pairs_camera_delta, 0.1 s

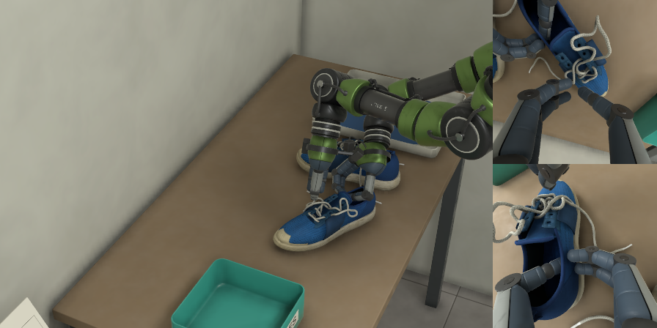R 215 79 1870, -56 81 17, -48 -48 73, 1, tips 0 -16 128, 12 0 125, -12 6 129. L 150 57 1783, -7 75 65, -19 63 -75, 9, tips 0 13 145, 12 -13 146, -12 -13 146. Base. Camera 1213, -1 -81 -59

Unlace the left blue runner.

R: position x=+1 y=+8 z=+5 rotation rx=+1.6 ry=-1.3 rz=+1.8 grip=-1 thumb thumb_x=+0 thumb_y=+15 thumb_z=-10 index index_x=+0 index_y=-4 index_z=-2 middle middle_x=+0 middle_y=-10 middle_z=-6 | L: position x=-2 y=+4 z=+9 rotation rx=-5.3 ry=-14.7 rz=-5.2 grip=+3 thumb thumb_x=+0 thumb_y=+2 thumb_z=+0 index index_x=+0 index_y=-2 index_z=+1 middle middle_x=+0 middle_y=-2 middle_z=+1 | base forward=+0 left=+0 turn_left=+0.0
